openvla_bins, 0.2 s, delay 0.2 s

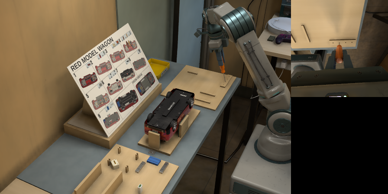R 345 -160 1752, 27 85 45, 41 -53 74, 17. Camera 983, -2 -82 -57

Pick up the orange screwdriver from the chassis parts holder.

120 123 116 130 146 143 1
